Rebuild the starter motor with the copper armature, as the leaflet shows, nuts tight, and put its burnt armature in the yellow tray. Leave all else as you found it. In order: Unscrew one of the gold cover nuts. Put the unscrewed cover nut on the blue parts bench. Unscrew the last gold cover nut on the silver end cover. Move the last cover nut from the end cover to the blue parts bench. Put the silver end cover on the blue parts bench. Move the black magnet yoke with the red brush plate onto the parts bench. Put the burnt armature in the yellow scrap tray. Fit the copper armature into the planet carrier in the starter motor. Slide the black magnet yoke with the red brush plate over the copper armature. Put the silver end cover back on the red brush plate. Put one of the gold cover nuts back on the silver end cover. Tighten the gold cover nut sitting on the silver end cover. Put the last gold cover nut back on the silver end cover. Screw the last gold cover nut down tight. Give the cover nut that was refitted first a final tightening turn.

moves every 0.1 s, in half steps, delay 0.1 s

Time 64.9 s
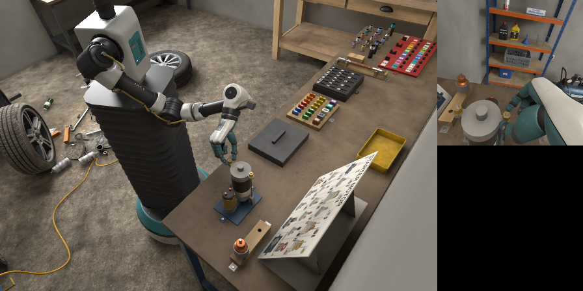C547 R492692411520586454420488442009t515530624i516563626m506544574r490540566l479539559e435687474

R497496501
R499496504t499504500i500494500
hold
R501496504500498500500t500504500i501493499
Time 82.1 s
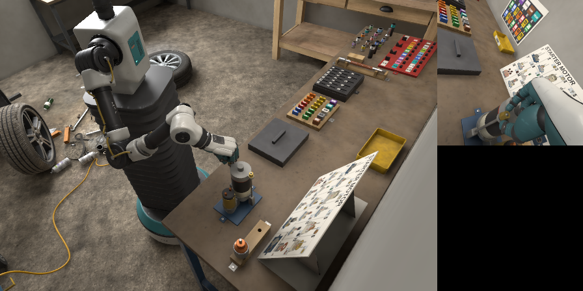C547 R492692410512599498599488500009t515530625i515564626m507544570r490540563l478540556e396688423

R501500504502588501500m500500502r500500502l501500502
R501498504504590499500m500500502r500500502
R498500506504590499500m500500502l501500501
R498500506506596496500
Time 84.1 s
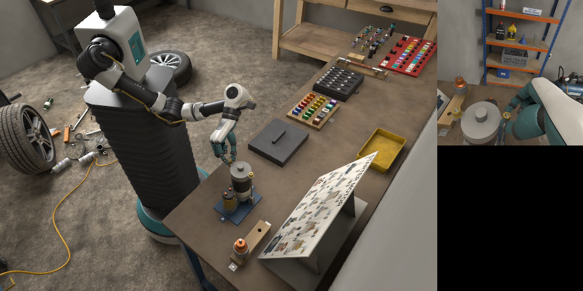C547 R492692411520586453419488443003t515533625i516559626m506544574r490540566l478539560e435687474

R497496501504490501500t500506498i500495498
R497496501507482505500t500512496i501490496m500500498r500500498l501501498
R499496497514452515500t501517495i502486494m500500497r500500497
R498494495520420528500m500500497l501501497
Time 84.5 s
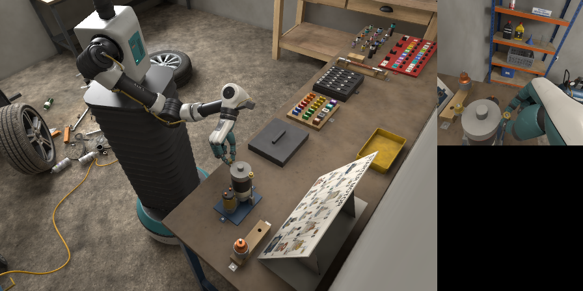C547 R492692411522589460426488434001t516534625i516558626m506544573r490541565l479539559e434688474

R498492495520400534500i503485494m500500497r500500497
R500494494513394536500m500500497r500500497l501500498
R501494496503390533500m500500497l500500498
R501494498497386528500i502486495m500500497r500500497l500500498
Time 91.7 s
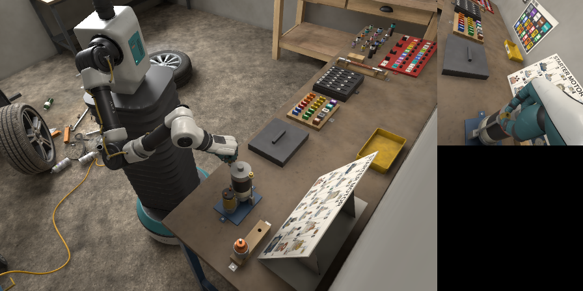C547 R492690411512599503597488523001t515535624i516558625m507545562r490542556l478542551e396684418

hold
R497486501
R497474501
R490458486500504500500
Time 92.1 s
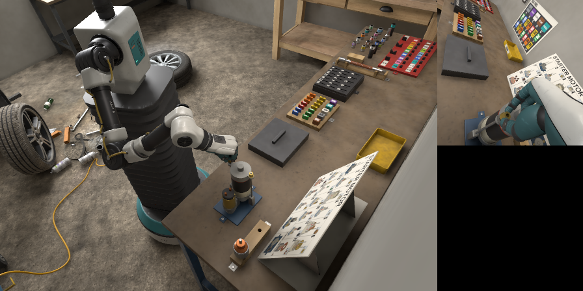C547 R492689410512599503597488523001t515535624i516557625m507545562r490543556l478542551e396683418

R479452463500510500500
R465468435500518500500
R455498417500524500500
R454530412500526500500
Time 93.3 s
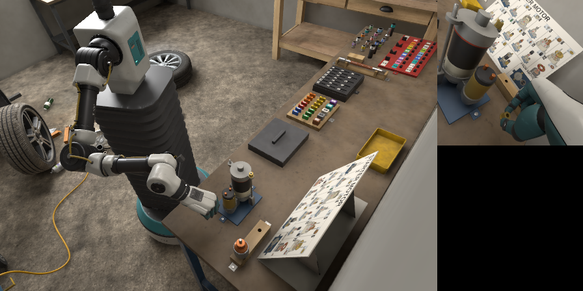C547 R474717373512599498596488475001t515535624i516557625m507545562r490543556l478542551e369671407

R488582479498518499500
R493550489498512499500
R497520497
hold
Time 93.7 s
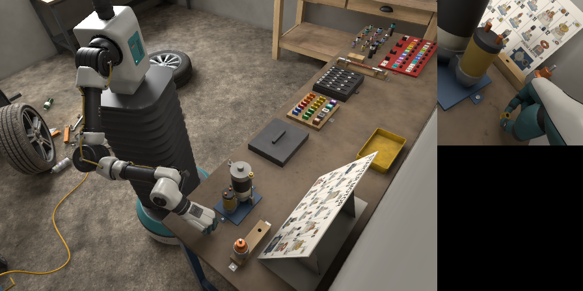C547 R471732368512599496593488464001t515535624i516557625m507545562r490543556l478542551e372682415

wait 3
R501496503
hold
R502496501
hold
hold
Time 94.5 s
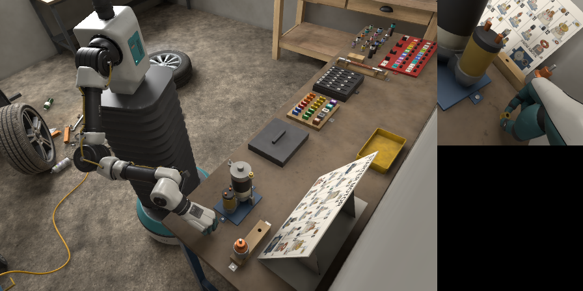C547 R472732368512599496593488464001t515535624i516557625m507545562r490543556l478542551e372682416

R501514504
R499530504501500503500
R499532504
R499520502
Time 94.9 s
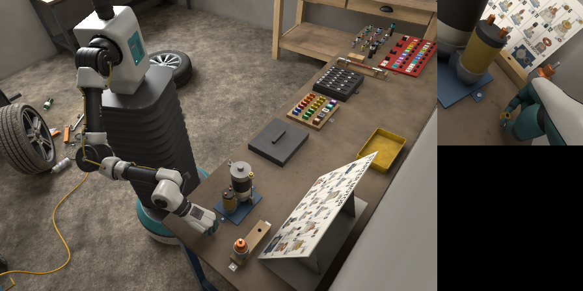C547 R471736368511599496593489464001t515535624i516557625m507545562r490543556l478542551e374684417

R499510502
hold
Rt501514495i502487495
hold
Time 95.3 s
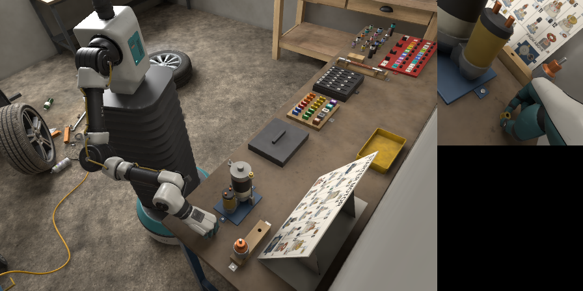C547 R471739368511599496593489464001t516535624i516557625m507545562r490543556l478542551e375685418

Rt501511497i502490497
Rt500503499i500496499
R501496503t500499500i500501500
Rt500496500i499502499
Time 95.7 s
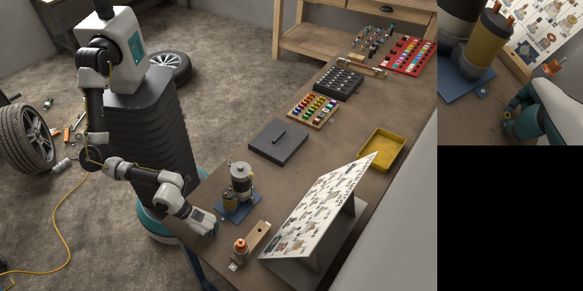C547 R471739368511599496593489464002t515535624i516558626m507545562r490543556l478542551e375685418

Rt500495500i499504499
Rt500493500i499507500m500499505r500498504l500498504
Rt500492500m500499504l500499503
Rm500499508r500498507l501498506
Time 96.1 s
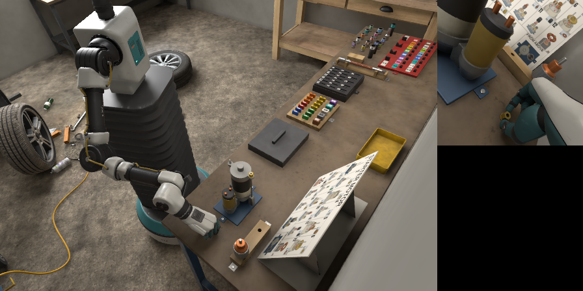C547 R471739368510599496593489464008t515530624i515563625m507545564r490542557l478541552e375685418

R499498502t500495501i500501500m500500505l500500503
Rm500501504r500500504l500500503
R499496502m500500502r500500502l500500502
R499488502m499499503r500500502
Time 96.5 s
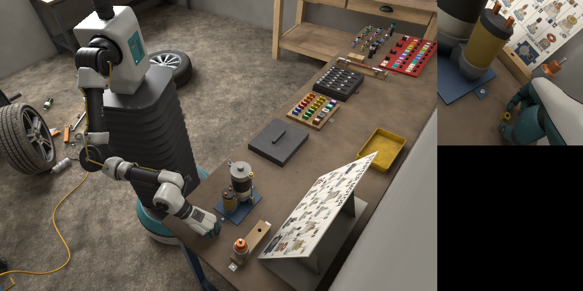C547 R472738368511599496593489464015t515526624i515567625m507544571r490540564l478540557e375685418

R499474502m499500502r500500502
R503450503500506500500t500502500m500500502l501500501
R506432508500514500500t500503500
R514420513500532500500t500503500l500499501
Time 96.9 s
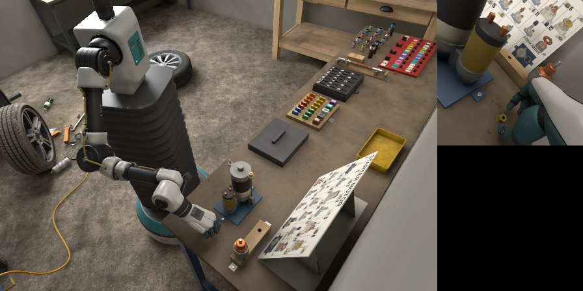C547 R472733368510599496592489463016t515524625i515567625m506543573r490540566l478540559e373683416

R523414519500550500500t500502500
R526410522500560500500
R528412522500562500500
R531412521497564501500
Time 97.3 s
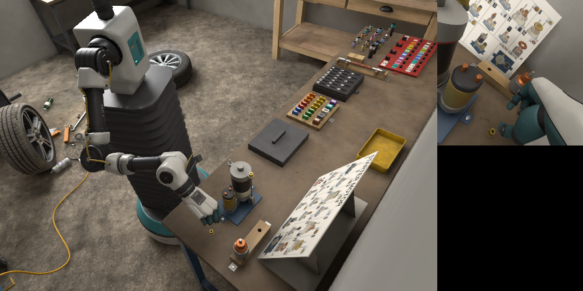C547 R475716371509599493576489436013t515527625i515567625m507543574r490541566l478539560e378686419

R533416522499564502500
R537420528499564502500
R542424531499562502500
R548430538499562502500
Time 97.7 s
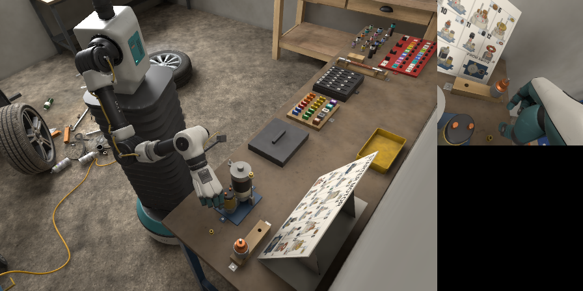C547 R482699375505599490539488409013t515527625i515567625m507543574r490541566l478539560e404691431

R553434542499562502500
R558444546499562502500
R562456547499562502500
R560472546500558500500
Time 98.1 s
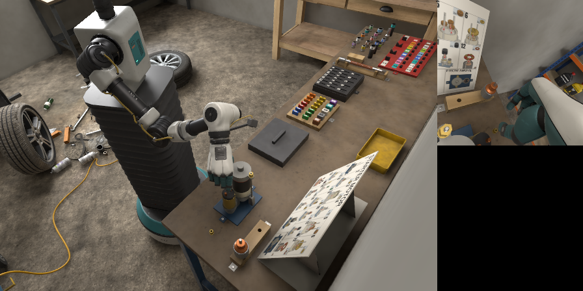C547 R494685384499599489489489401013t515527625i515567625m507543574r490541566l478539560e439678448

R558482546500554500500
R553492542500548500500
R547500535500540500500
R534506529500530500500
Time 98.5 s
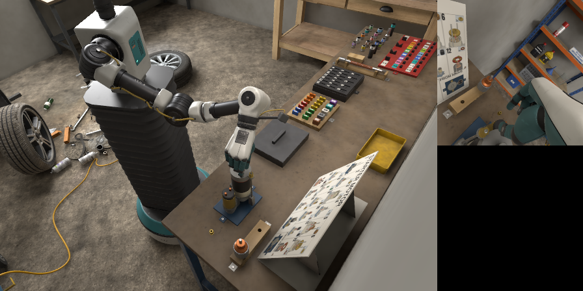C547 R505682392495599490456488411013t515527625i515567625m507543574r490541566l478539560e451664453

R515504518500516500500
hold
hold
R497496501
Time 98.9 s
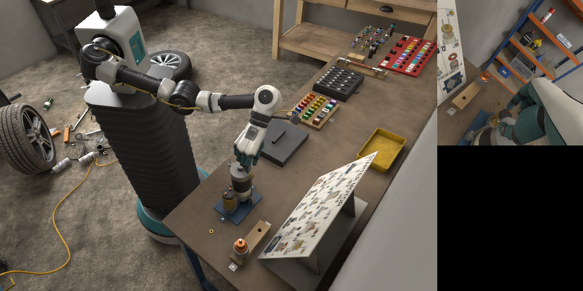C547 R510684396493599490444488418013t515527625i515567625m507543574r490541566l478539560e456654454

hold
hold
hold
hold
R496496505
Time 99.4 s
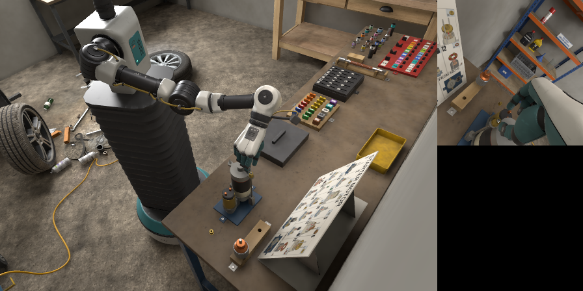C547 R510684396493599490444488418013t515527625i515567625m507543574r490541566l478539560e456654454

hold
R497496503
hold
hold
R497500503500480500500t500502500i500498500
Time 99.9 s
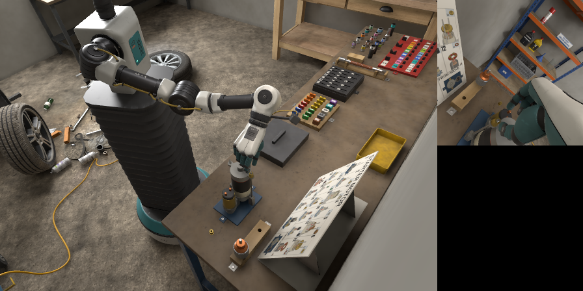C547 R510683396493599490444488418013t515527625i515567625m507543574r490541566l478539560e455655454

R497504503500458500500t500507498i501494498m500500499r500500499l501500499
R494506504498444499500t500503499i500497499m499500500r500499500l501500500
R495504502498440499500t501507498i501494498m500500499r500500498l500501499
R497506503500440500500t501510498i501491498m500500497r500500497l500500497
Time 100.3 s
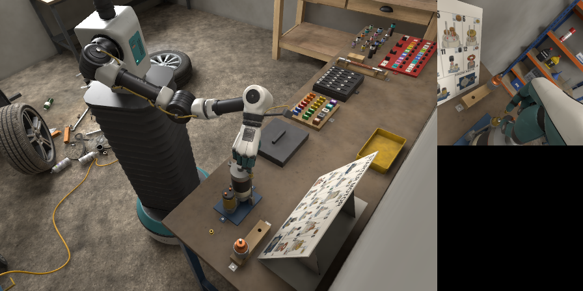C547 R509685396497599488477488403005t515532623i516562624m506543573r490540566l479539559e448670456

R497508501500440500500t501511497i502490497l501500497
R497512501500442500500t499494502i499505502m500500502r500500502l500500502
R497516501498446499500m500500502r500500502l500500502
R497522503498464499500m500500502r500500502
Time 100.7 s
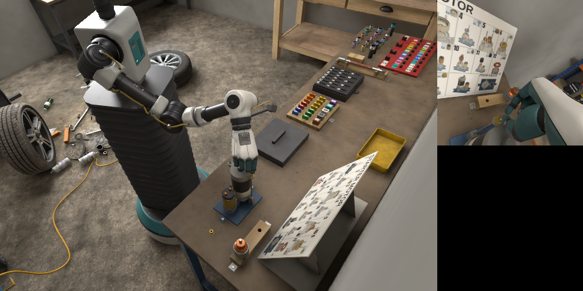C547 R509688395501599488514488402000t516536623i516559624m506543573r490540565l479539558e441678456

R497526503m500500501r500500501l500500501
R499518504
hold
hold
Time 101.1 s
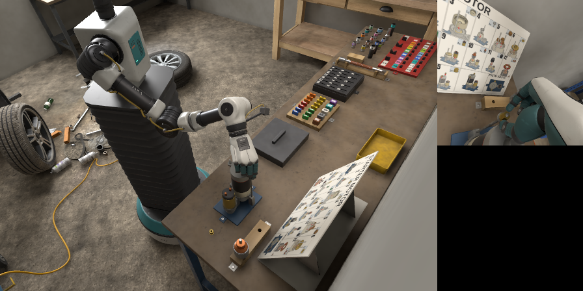C547 R509692396503599488525488404008t515530624i515563625m507543574r490540566l478539560e436683456

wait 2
Rt500499500
Rt500505500i500496500
R499498502500498500500
Rt500505500i500496500
R497496501500498500500i500496500
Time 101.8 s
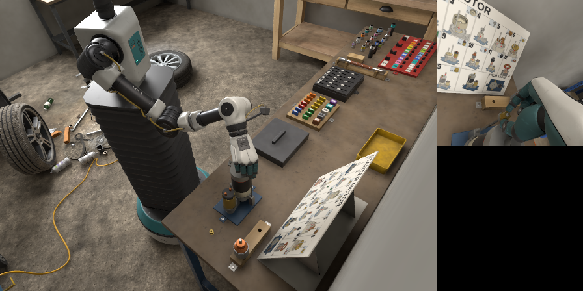C547 R509692396503599488525488404003t515534624i515561625m507543574r490540566l478539560e437683456

R497498501500496500500t500501500i500499500
R499498502499490502500t501506498i501495498m500500499r500500499l500500499
R499498502499482502500t501512496i502490496m500500497r500500497l501500497
R497498501497450503500t501515495i502487495
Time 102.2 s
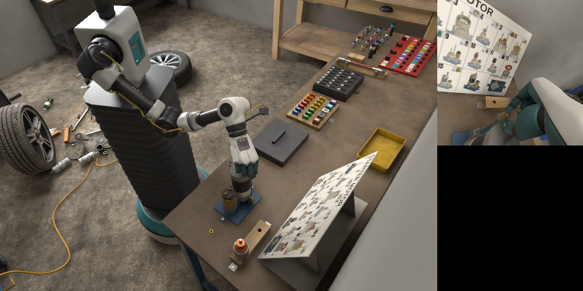C547 R509692396503599489529488405002t515534625i516559625m507543574r490540566l478539560e436683455

R497496501495412507500m500500497r500500497l501501497
R497496501496398505500m500500497r500500497l501500497
R498496499497400501500m500500497r500500497l500500498
R497496501498402499500m500500497r500500497l500500498
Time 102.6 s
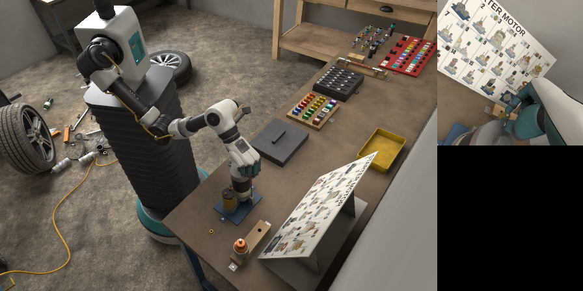C547 R509693395505599489573489433000t516535624i516558625m507543570r490540562l479540556e427688448

R497496501498400499500m500500497r500500497l500500498
R499496502496400499500
R499496502492398497500m500500497r499501498l500501498
R497496503487394495500
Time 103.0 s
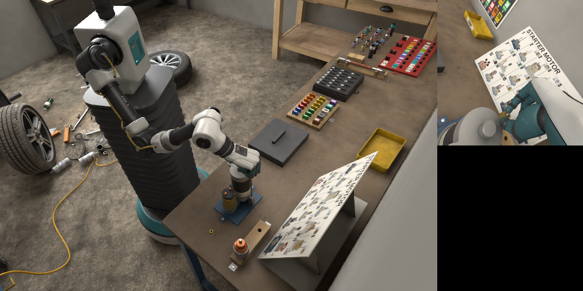C547 R509693395511599492599489498000t516536624i516559625m507544567r491540559l479539553e417684429

R497496503484396490500
R495496502484400486500m500501498r500501499l500501499
R493496502484400480500
R493496502483402475500
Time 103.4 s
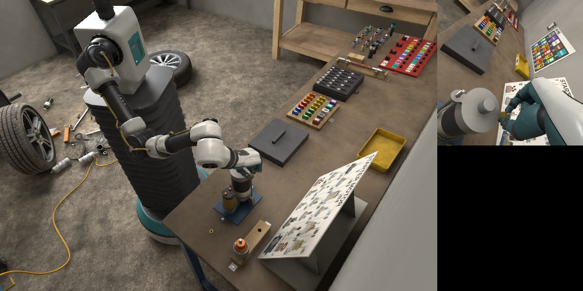C547 R509693395522597494573488568000t516536624i516559625m507544564r490541557l478541552e420674420

R494496500488416473500i502487495r500501499
R494498500494434475500
R494498500495444477500
R494498498497448478500
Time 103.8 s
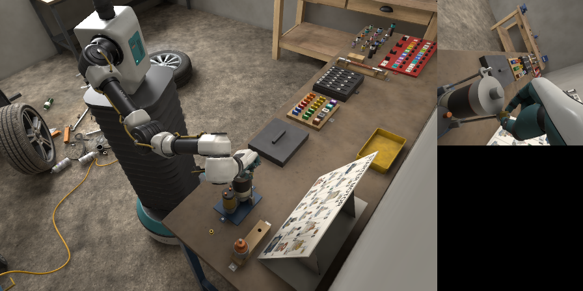C547 R509693395541591505518486597001t515536624i516559625m507545563r490542556l478541551e428663418

R496496501497462484500
R497496503498482493500
hold
hold
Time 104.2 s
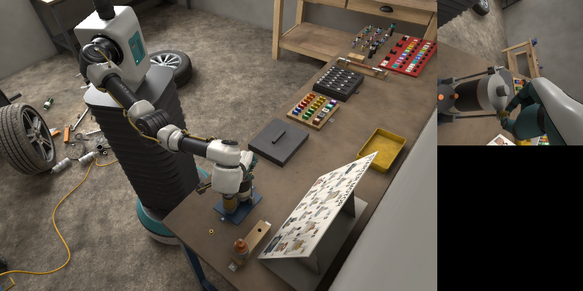C547 R509693395548586516489487599001t515536624i516559625m507545563r490542556l478541551e435653418

R496496505499504502500t500512496i502487496r500501500
R498496506500516506500t500506498i501494498
R498494506500530513500t500499500i500501500r500499500
R500494506503552522500t500498500i500502500r500499500
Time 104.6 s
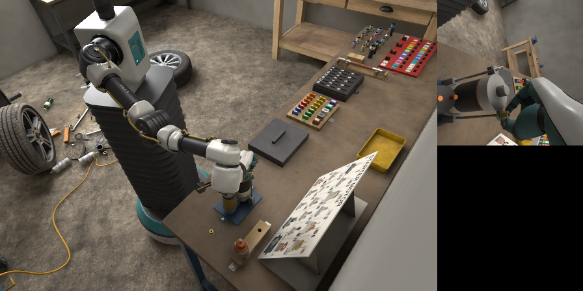C547 R509693395547587514494487599001t515536624i516559625m507545563r490543556l478541551e434655418

R502494507507570530500t501497500i500503500
R504494508510582531500
R504494506515590529500
R502496505519596526500
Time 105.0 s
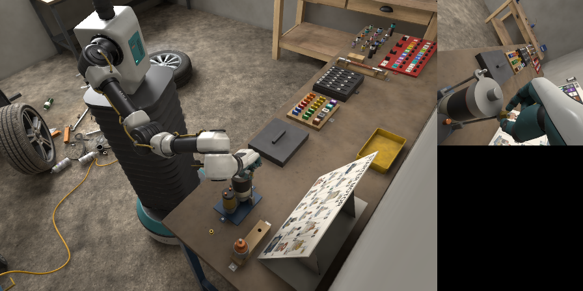C547 R509692395532595499542487590006t515533624i516563625m507545563r490542556l478541551e425667419

R502496505521598520500t500498500m500500502r500499502l500499501
R502496505521600514500m500500504r500499504l500499503
R501496503519606507500t499498500m500497506l501498504
R499496502514606503500m499499507r500499506l501499505
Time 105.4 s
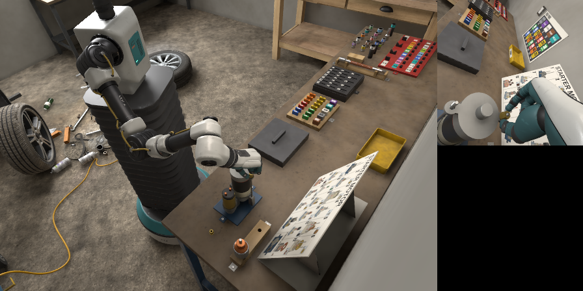C547 R509692395514599497592488538007t516531624i516563625m507544565r490541558l478540552e418677422

R499498504511604499500m499500504
R500498506505602498500i499500500m500501504r500500504l500500503
R501498504503600499500r500500502
R499498504504602499500r500500502l500500502
